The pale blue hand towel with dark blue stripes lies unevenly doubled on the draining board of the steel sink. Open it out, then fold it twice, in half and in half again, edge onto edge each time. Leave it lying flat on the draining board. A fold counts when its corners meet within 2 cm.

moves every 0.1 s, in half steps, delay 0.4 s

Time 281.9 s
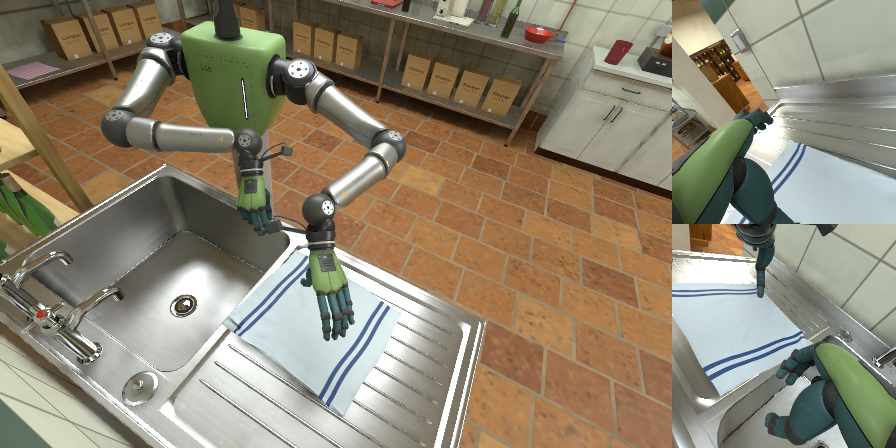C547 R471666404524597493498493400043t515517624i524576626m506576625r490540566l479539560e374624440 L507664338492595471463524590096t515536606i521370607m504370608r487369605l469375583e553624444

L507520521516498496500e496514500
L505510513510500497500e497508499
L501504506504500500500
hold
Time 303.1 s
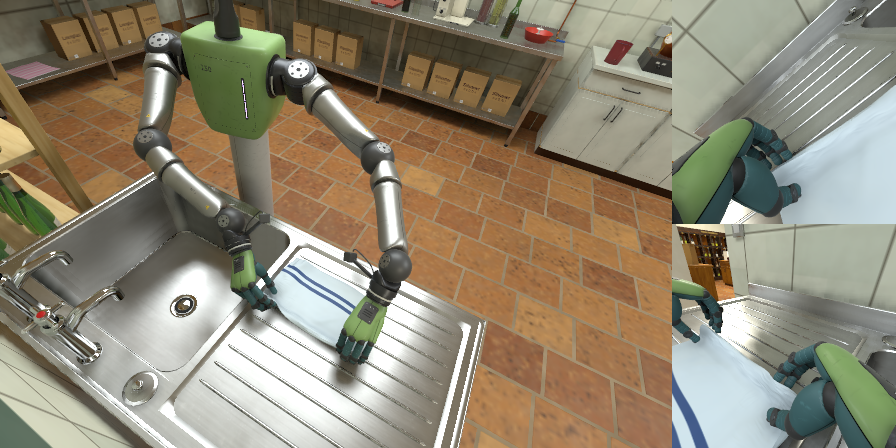C547 R479686358560577478490480403038t515520625i525573626m507573625r490541562l479539558e386639445 L528686329491598485554517583039t515481625i521427626m504426626r486426622l471423610e544629437

R500496500 L500496500
R501480502r500499501 L501478502
R504460507 L506458506
R502442520500500504500 L514442513502500499500
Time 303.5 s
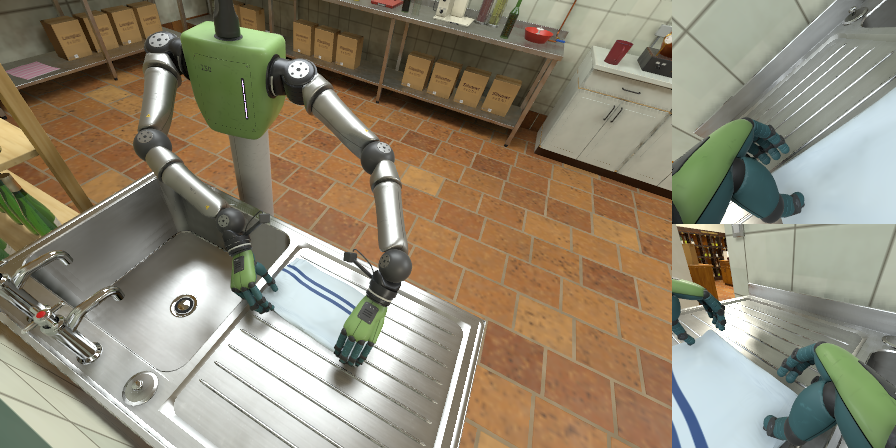C547 R479686358560577478490480403051t515514625i524580626m507579626r490541565l479539559e386639445 L528686329491598485554517583051t515487624i521420626m504420626r487420621l473418609e544629437

R499434535502500508500e466460485 L525436520503498498500
R495436553503500514500e463452484 L538438531505498497500
R492446571504500520500e465454487 L550446541507498496500
R491450578505500522500e471454489 L556452542509498495500
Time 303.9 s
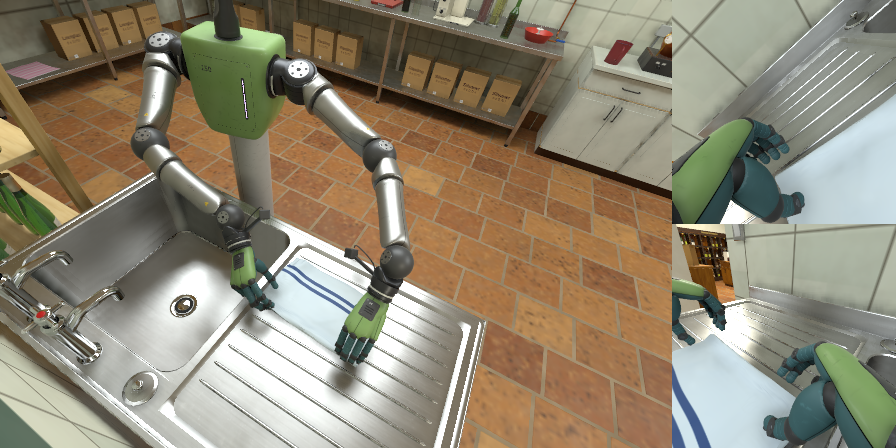C547 R479681359560577478490480403051t515514625i524580626m507579626r490540566l479539559e385638444 L528681329491598485554517583051t515487624i521420625m504421625r487419621l473418609e546627438

R489452579506500524500e481450490 L557454541509498495500
R489452579507500526500e488448491 L557452541510498497500
R489452579506500524500e496450493 L556454542510498497500
R491456574505498522500e500452496 L552456540509498495500
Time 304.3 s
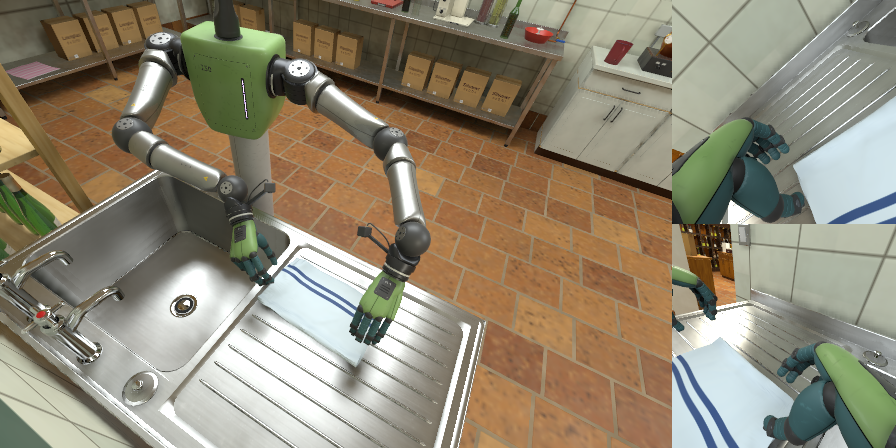C547 R478668370551583479492480402051t515514625i524580626m507579626r490540566l479539559e377629441 L536668336494599488553513584051t515487624i521420625m504421625r487419621l473418609e553620444

R492462564506498519500e505458497 L545462535507500496500
R494470551506500515500e508466498 L535472526505500497500
R498478538504500511500 L526478518505498497500
R500488521 L512488509
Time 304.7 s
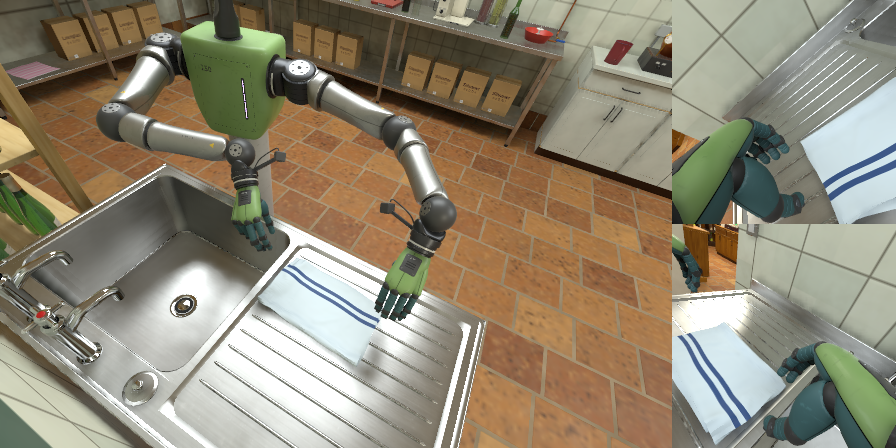C547 R474658388536592482494483402051t515514625i524580626m507579626r490540566l479539559e374618439 L549658346497600495552506586051t515487624i521420625m504421625r487419621l473418609e559615450

hold
R500500500501500502500 L500500500
hold
hold
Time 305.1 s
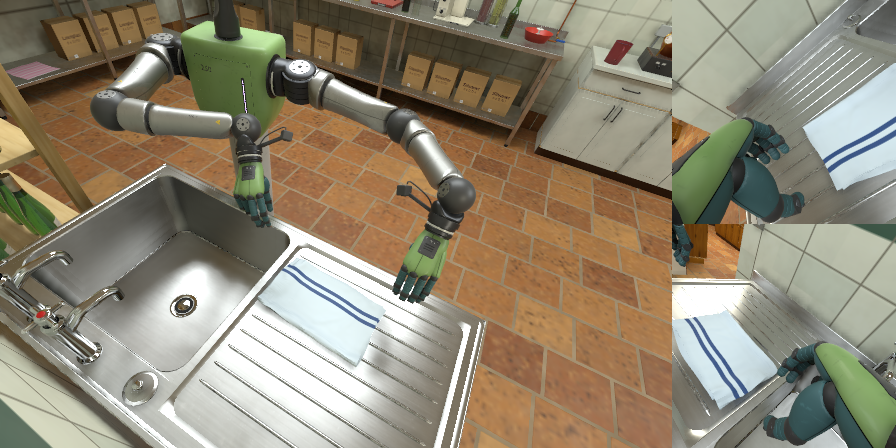C547 R472651399525596485497485401051t515514625i524580626m507579626r490540566l479539559e375610439 L557651352500600500551500586051t515487624i521420625m504421625r487419621l473418609e561612454

Re501536502
R500502500e503570505
Re508580510
Re514580513
